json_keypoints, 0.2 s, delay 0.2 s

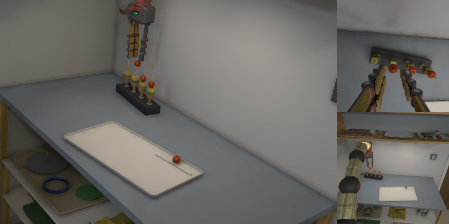R 788 281 178, 0 1 -100, 37 -93 -1, 32. Base. Camera 122 -1260 691, 43 81 -40, 90 -42 12
{"arm": {"points": [787.6, 280.3, 297.5, 778.2, 305.6, 177.7, 797.4, 256.9, 177.3]}, "base": [0.0, 0.0, 0.000]}

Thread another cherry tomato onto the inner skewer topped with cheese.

{"arm": {"points": [787.8, 280.4, 297.1, 782.6, 295.0, 177.2, 793.4, 267.7, 177.0]}, "base": [0.1, 0.2, 0.000]}
